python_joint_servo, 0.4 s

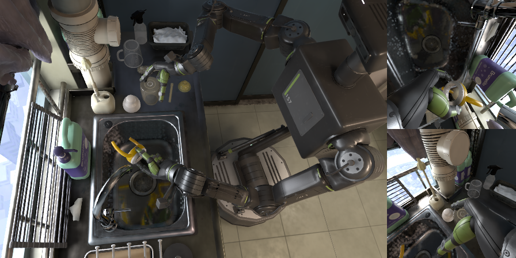R joints 64 52 -61 123 -143 101 -39, 519 -233 179, 52 35 -78, 35 -92 -18, 96, tips 15 -12 123, 24 105 125, 6 106 125, -10 41 66, -21 39 59. L joints 32 2 -17 91 40 -71 147, 608 -14 140, 58 -81 7, -10 1 100, 58, tips 15 -13 124, 24 -86 125, 6 -85 125, -10 -42 56, -22 -41 51. Torso joints 394. Base. Camera 604 323 1015, -20 -40 -89, -96 26 10
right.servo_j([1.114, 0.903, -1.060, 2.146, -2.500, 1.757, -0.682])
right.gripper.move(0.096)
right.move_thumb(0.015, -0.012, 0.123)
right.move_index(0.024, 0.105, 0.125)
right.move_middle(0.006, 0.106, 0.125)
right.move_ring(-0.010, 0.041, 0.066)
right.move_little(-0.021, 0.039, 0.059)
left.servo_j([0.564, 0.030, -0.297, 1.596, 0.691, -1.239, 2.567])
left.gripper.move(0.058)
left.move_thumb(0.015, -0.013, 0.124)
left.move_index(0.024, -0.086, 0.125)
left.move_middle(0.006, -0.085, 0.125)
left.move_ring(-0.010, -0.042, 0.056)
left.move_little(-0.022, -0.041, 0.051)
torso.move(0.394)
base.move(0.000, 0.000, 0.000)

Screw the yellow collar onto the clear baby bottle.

right.servo_j([1.207, 1.041, -1.302, 2.245, -2.599, 1.860, -0.490])
right.move_thumb(0.016, -0.012, 0.123)
right.move_index(0.024, 0.106, 0.125)
right.move_middle(0.006, 0.107, 0.125)
left.servo_j([0.564, 0.030, -0.296, 1.594, 0.692, -1.238, 2.566])
left.gripper.move(0.043)
left.move_thumb(0.018, -0.048, 0.116)
left.move_index(0.022, -0.065, 0.123)
left.move_middle(0.006, -0.065, 0.121)
left.move_ring(-0.010, -0.043, 0.055)
left.move_little(-0.021, -0.041, 0.051)
base.move(0.000, 0.000, -0.001)
